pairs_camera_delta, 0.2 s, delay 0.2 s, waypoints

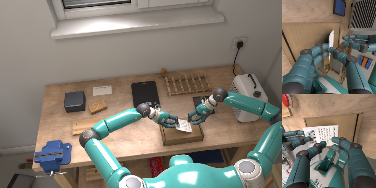R 283 150 1404, -47 61 63, 87 22 43, 13, tips 0 -15 146, 12 14 146, -12 14 146. L 191 163 1404, 76 34 55, 64 -50 -58, 0, tips 0 8 145, 12 -6 146, -12 -4 146. Base. Camera 2194, -4 -64 -77

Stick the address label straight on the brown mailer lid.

R: position x=-16 y=+17 z=+18 rotation rx=+0.0 ry=+0.0 rz=-0.5 grip=+1 thumb thumb_x=+0 thumb_y=+0 thumb_z=-1 index index_x=+0 index_y=+0 index_z=+0 middle middle_x=+0 middle_y=+0 middle_z=+0 | L: position x=-7 y=+17 z=+17 rotation rx=-0.4 ry=-0.2 rz=-0.3 thumb thumb_x=+0 thumb_y=-11 thumb_z=-5 index index_x=+0 index_y=+9 index_z=-4 middle middle_x=+0 middle_y=+9 middle_z=-5 | base forward=+0 left=+0 turn_left=+0.0
